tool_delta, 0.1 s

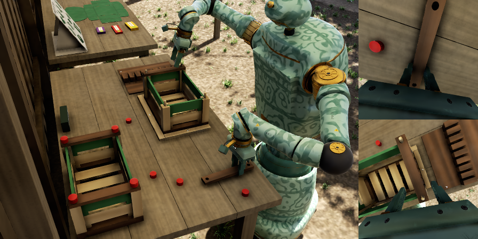R -19 692 1414, -29 96 -7, -21 0 98, 66. L 209 857 886, 0 100 0, -41 0 91, 29. Base. Camera 869, 0 59 81, 100 0 0

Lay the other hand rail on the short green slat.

R500502491495499516500 L501509468500500500471 B500500500
